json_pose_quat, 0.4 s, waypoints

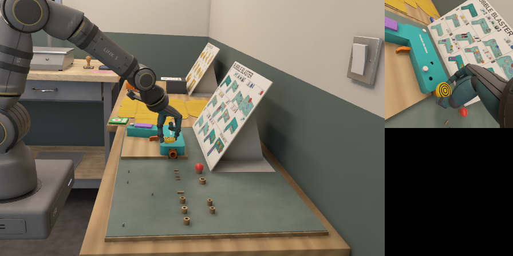R 453 200 83, -1 0 -100, 87 50 -1, 22, tips 13 13 105, 13 58 105, 6 37 54. Base. Camera 402 -820 442, 11 95 -30, 99 -10 5
{"arm": {"position": [0.453, 0.200, 0.083], "rotation": [0.002, -0.502, -0.865, 0.004], "gripper": 0.022, "thumb": [0.013, 0.013, 0.105], "index": [0.013, 0.058, 0.105], "middle": [0.006, 0.037, 0.054]}, "base": [0.000, 0.000, 0.000]}

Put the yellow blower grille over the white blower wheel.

{"arm": {"position": [0.469, 0.285, 0.070], "rotation": [-0.004, -0.594, -0.804, -0.005], "gripper": 0.007, "thumb": [0.013, 0.025, 0.103], "index": [0.015, 0.047, 0.102], "middle": [0.006, 0.037, 0.053]}}
